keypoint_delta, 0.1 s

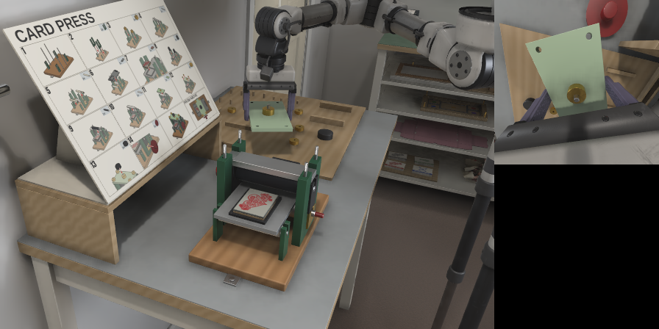R 68 446 1065, 1 100 0, -100 1 -7, 96. Base. Camera 550, 2 48 88, 100 -4 0

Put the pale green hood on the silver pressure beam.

R500477451483501516516500484 B500500500
